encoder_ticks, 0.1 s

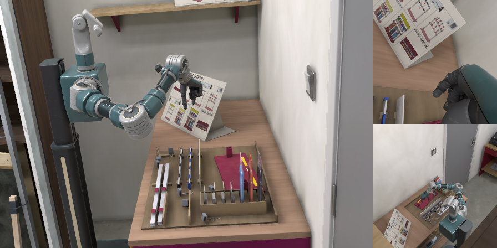R joints 81 49 -60 113 93 -79 2, 479 -64 272, -1 -2 -100, 48 88 -3, 34, tips 15 12 124, 16 79 125, 6 43 74, -10 40 66, -21 39 60. Torso joints 665. Base. Camera 537 -1922 903, -4 93 -36, 100 1 -8
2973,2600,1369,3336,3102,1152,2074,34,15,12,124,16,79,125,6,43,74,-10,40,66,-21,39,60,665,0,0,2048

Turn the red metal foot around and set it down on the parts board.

2955,2544,1361,3192,3136,1136,1869,34,15,11,124,15,79,125,6,43,74,-10,39,66,-21,39,59,665,0,0,2048
